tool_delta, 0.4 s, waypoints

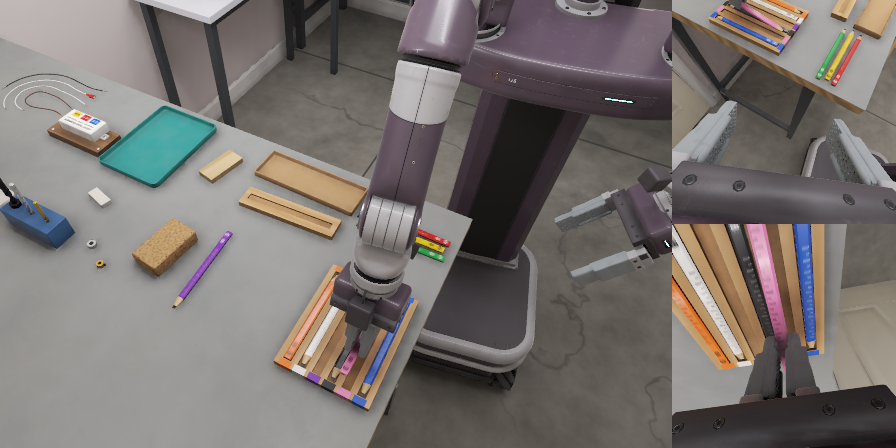R 43 664 316, -12 96 -24, 89 0 -45, 11. L 359 576 426, -73 68 1, 9 8 99, 94. Camera 1522, 1 78 63, 100 -1 0

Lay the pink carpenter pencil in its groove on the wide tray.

R500500503500502500489 L500500500500500500500
